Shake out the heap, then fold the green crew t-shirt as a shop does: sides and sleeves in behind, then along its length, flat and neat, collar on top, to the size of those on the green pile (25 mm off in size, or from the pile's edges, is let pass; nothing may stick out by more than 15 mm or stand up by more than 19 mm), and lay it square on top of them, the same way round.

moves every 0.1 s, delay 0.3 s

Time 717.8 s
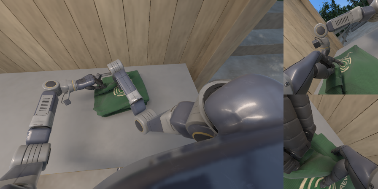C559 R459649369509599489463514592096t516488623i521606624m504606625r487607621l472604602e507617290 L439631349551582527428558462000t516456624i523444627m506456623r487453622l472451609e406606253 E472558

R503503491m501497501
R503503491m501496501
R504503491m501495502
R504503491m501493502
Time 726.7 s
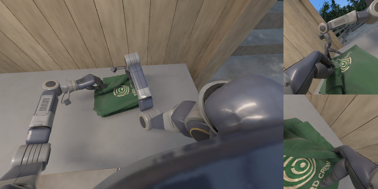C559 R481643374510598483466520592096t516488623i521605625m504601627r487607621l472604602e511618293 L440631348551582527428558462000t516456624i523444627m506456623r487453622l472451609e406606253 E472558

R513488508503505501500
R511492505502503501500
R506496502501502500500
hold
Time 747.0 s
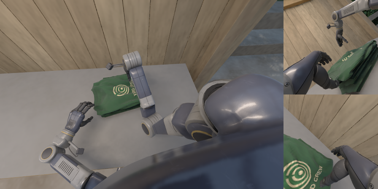C559 R479622371498600508475491596096t520491624i521608623m504607626r487607621l472604603e514622287 L430638310526564572480577439070t515496624i521411625m504411625r487410622l473413610e475624225 E472558

Rt481562464m500521484l491516484
Ri501505495m500510490r498511490l494509490
Rt491509495i500500499m501506494l498504495
Rt495503500i500500499l499502497
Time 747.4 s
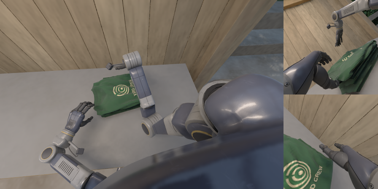C559 R479622371498600508475491596043t574584586i526638603m504646609r484638604l464616594e514622287 L430638310526564572480577439070t515496624i521411625m504411625r487410622l473413610e475624225 E472558

R499502497t497501499i500503496m500501500
R496505493501499501500l499502497 L499499498
R491509488503499501500t497502499 L497499497
R487513484504499501500t493503500 L496499497500501501500
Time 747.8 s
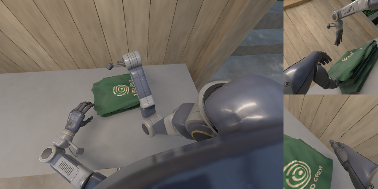C559 R479622371498600508475491596029t558603575i526640601m505654601r483645598l461621588e514622287 L430638310526564572480577439070t515496624i521411625m504411625r487410622l473413610e475624225 E472558

R485518482504498501500t499501500 L495499496
R484522480504498502500t499500500 L495499495
R485524481505498502500t501499500 L494499495
R486525484505498502500t502499500 L494499496500501500500
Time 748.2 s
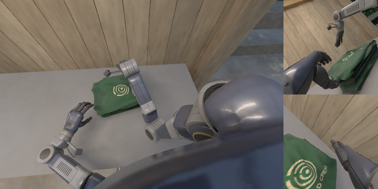C559 R474627366496599513473487595029t553605574i526643597m504654602r483645598l460621588e518624282 L428637310526564572478577439070t515496624i521411625m504411625r487410622l473413610e474625224 E472558

R487527486505498502500 L494498496
R488528489505498502500 L494498496
R490528492505498501500 L494499495500501500500
R491529494504498501500 L495499495
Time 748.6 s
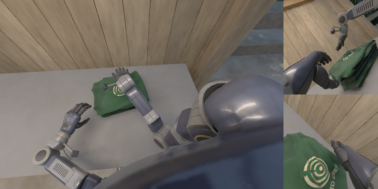C559 R467639359493598520471479593029t555604574i526643597m504654602r483645598l460621588e528628275 L425637308527564572478577440070t515496624i521411625m504411625r487410622l473413610e471626224 E472558

R492529496503498501500 L495499496
R494527497503499501500 L495498496500500501500
R496521498503499501500 L496498497500501501500
R498516498 L498499498
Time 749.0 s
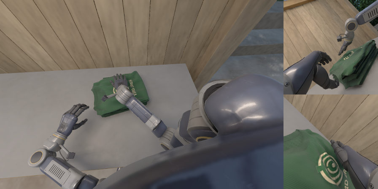C559 R462652356491596526468473591030t556604574i526643597m504654602r483645598l460621588e535629271 L423637306528564571477577440070t515496624i521411625m504411625r487410622l473413610e468627223 E472558

R499509498501500501500 L499500498
R500503499
hold
hold
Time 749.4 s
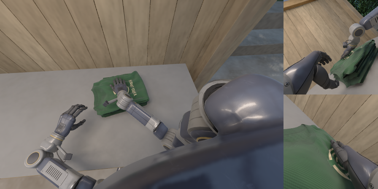C559 R461660356490595529467469589030t556604574i526643597m504654602r483645598l460621588e538629270 L421636305528565571476576440070t515496624i521411625m504411625r487410622l473413610e465627222 E472558

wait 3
R501499500
R501499501
hold
hold
R500499499
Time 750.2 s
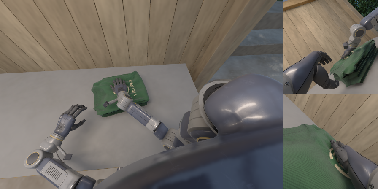C559 R461661356489595529468469589030t556604574i526643597m504654602r483645598l460621588e538629270 L421637305528565571476576440070t515496624i521411625m504411625r487410622l473413610e465627222 E472558

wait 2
R501500499
R501501499
hold
R500501499
R500501500
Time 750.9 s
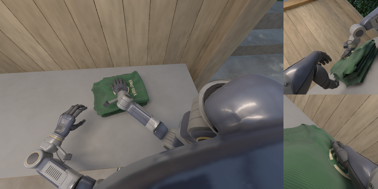C559 R461661356489595529468469589030t556604574i526643597m504654602r483645598l460621588e538629270 L421637305528565571476576440070t515496624i521411625m504411625r487410622l473413610e465627222 E472558

R501501500
hold
hold
R500501500
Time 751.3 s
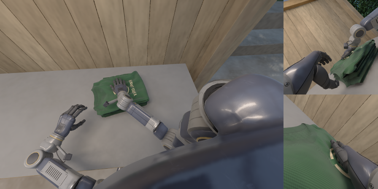C559 R461661356489595529468469589030t556604574i526643597m504654602r483645598l460621588e538629270 L421637305528565571476576440070t515496624i521411625m504411625r487410622l473413610e465627222 E472558

R500501501
R500500503
R500501504
R500501504
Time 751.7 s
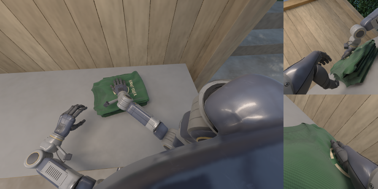C559 R461662356489595529468469589030t556604574i526643597m504654602r483645598l460621588e538629270 L421637305528565571476576440070t515496624i521411625m504411625r487410622l473413610e465627222 E472558

R500500503
R501500503
R501501503
R500501502
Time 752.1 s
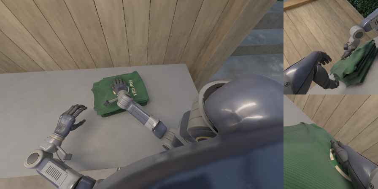C559 R460662358489595529468469589030t556604574i526643597m504654602r483645598l460621588e537629271 L421637305528565571476576440070t515496624i521411625m504411625r487410622l473413610e465627222 E472558

R500500501
R501500501
hold
hold
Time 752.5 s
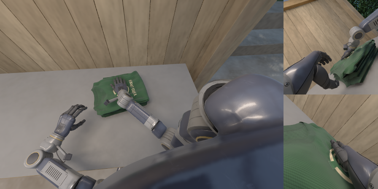C559 R460663359489595529468469589030t556604574i526643597m504654602r483645598l460621588e536629271 L421637305528565571476576440070t515496624i521411625m504411625r487410622l473413610e465627222 E472558

Rm500500499
hold
hold
hold
Rm500500501
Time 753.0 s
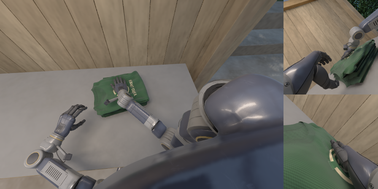C559 R460663360489595529468469589030t556604574i526643597m504654602r483645598l460621588e536629271 L421637305528565571476576440070t515496624i521411625m504411625r487410622l473413610e465627222 E472558

hold
Rm500499501
Rm500500499
Rm500500499
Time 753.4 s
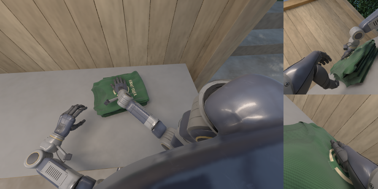C559 R460663360489595529468469589030t556604574i526643597m504655601r483645598l460621588e536629271 L421637305528565571476576440070t515496624i521411625m504411625r487410622l473413610e465627222 E472558

Rm500499500
Rm500499501
hold
hold
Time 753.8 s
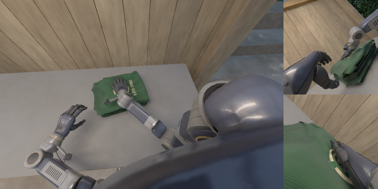C559 R460663360489595529468469589030t556604574i526643597m504653601r483645598l460621588e536629271 L421637305528565571476576440070t515496624i521411625m504411625r487410622l473413610e465627222 E472558

R500502500502500501500l500502497
R500504501505500502500
R499506502507500503500
R499507503508500503500
R500506502508500502500
R499505501506500502500l499503496
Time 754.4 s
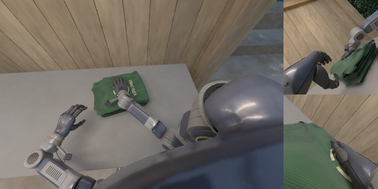C559 R460664360488594533468465588030t556604574i526643597m504653602r483645598l461621588e537629271 L421637305528565571476576440070t515496624i521411625m504411625r487410622l473413610e465627222 E472558

Rl499503495
Rl499503495
R501501500500500500500l500503495
Rl500502496
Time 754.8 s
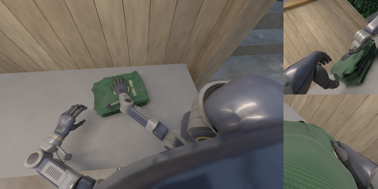C559 R459666362485589543470454583030t556604574i526643597m504653602r483645598l460621588e538629270 L421637305528565571476576440070t515496624i521411625m504411625r487410622l473413610e465627222 E472558

Rt499500500l500502495
hold
Ri501500500l500501497
Rl500499502
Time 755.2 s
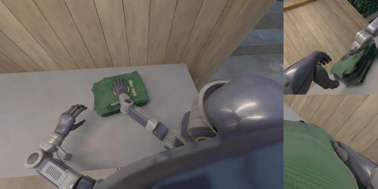C559 R459666362484588544470453583030t556604574i526643597m504653602r483645598l460622586e538629270 L421637305528565571476576440070t515496624i521411625m504411625r487410622l473413610e465627222 E472558

R500501499t501500500l500500501
R500502499l500498503
Rl500499502
R500502500r500499500
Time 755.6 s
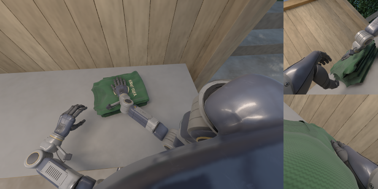C559 R459666362484589544470454583030t555604574i527644597m504653602r483645598l460624582e538629270 L421637305528565571476576440070t515496624i521411625m504411625r487410622l473413610e465627222 E472558

hold
hold
R501502499
hold
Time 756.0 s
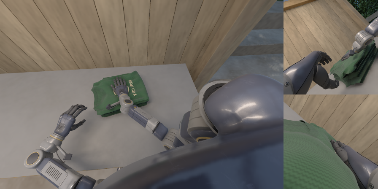C559 R459667362484589544470453583030t555604574i527644597m504653602r483645598l460623585e538629270 L421637305528565571476576440070t515496624i521411625m504411625r487410622l473413610e465627222 E472558

hold
R501503500
Rr499500500
Ri500499501
Rt500499501
hold
Rm501500501r500500501
hold
Rt499500500l500499500
R501500499t498501500m500499501
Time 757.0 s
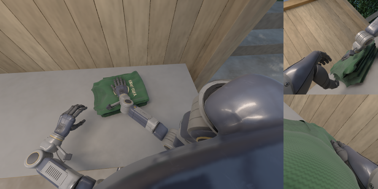C559 R459667362484588544470453583030t555604574i527644597m504653601r482645597l460623585e538629270 L421637305528565571476576440070t515496624i521411625m504411625r487410622l473413610e465627222 E472558

R501495499499500499500t498501500
R501488499498500499500t497501500
R503480500497500499500
R506478500496500499500t501500500
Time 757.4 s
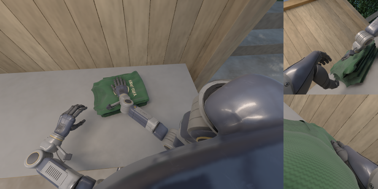C559 R459667362484588544470453583030t554604574i527643597m505654602r482645597l460622585e538629270 L421637305528565571476576440070t515496624i521411625m504411625r487410622l473413610e465627222 E472558

R511480502497500499500t503499500 L501499499
R517485505t504499500
R525489510
R530492514
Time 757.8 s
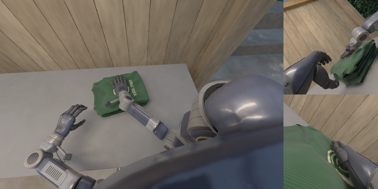C559 R461660362486591539469458585028t552605574i527643597m505653603r482645598l460622585e538629270 L421637305528565571476576440070t515496624i521411625m504411625r487410622l473413610e465627222 E472558

R531494515
R532498515
R533501515
R533503514
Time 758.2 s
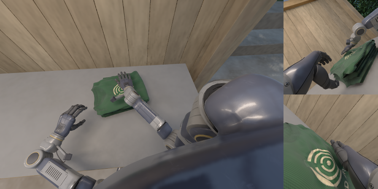C559 R470655366486591538469459586029t556604574i527643597m505653603r482645598l460622585e541629268 L421636305528565571476576440070t515496624i521411625m504411625r487410622l473413610e465627222 E472558

R528504511
R520507508
R512514504
R505517501
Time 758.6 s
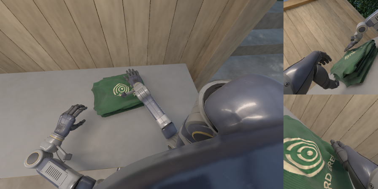C559 R485655373486591538469459586029t556604574i527643597m505653603r482645598l460622585e544629266 L421636305528565571476576440070t515496624i521411625m504411625r487410622l473413610e465627222 E472558

R502515500
R501511500
hold
R500501499
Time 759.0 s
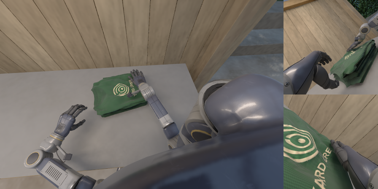C559 R490661375486591538469459586029t556604574i527643597m505653603r482645598l460622585e544629265 L421636305528565571476576440070t515496624i521411625m504411625r487410622l473413610e465627222 E472558

hold
hold
hold
hold
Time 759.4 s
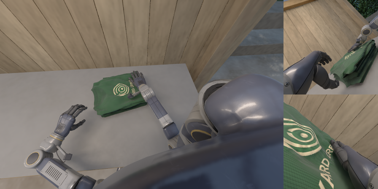C559 R491664375486591538469459586029t556604574i527643597m505653602r482645598l460622585e544629265 L421636305528565571476576440070t515496624i521411625m504411625r487410622l473413610e465627222 E472558

R501500499
R501501499
R500502499
R500502499
R500502499
Rm499500500
R500501500
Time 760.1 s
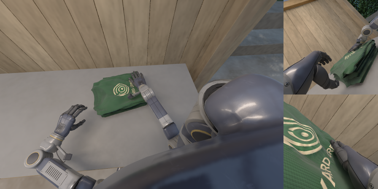C559 R491664375486591538469459586029t556604574i527643597m505653602r482645598l460622585e544629265 L421636305528565571476576440070t515496624i521411625m504411625r487410622l473413610e465627222 E472558

R500502500
Ri500501500
R501501499
R501502499
